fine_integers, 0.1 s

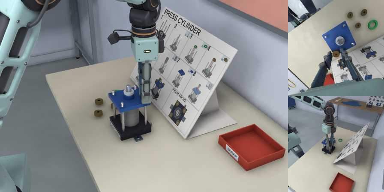R 436 274 941, 0 0 -100, 4 100 0, 33. Base. Camera 256 -566 1474, 17 83 -54, 98 -21 -1
43580,27428,94104,596,31402,-32,3348,0,0,0

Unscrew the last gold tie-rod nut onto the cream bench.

43587,27408,94115,4011,31152,-33,3350,-4,18,0
